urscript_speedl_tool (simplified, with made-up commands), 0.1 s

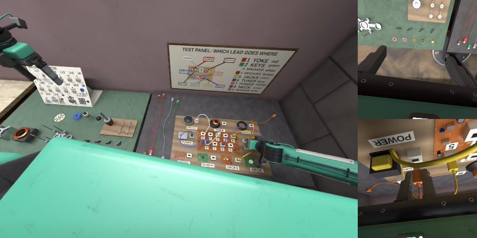R 432 689 283, 6 79 62, -100 0 10, 17. L -504 298 365, 0 100 0, 98 0 -20, 110. Base. Camera 765, 0 85 53, 100 0 0

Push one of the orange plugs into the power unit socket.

right: speedl(in_tool([0.009, -0.001, 0.020, 0.00, 0.00, 0.00]), a=5)
right: rq_move(253)
left: speedl(in_tool([0.000, 0.000, 0.000, 0.00, 0.00, 0.00]), a=5)
left: rq_move(0)
set_base([0.000, 0.000, 0.00])
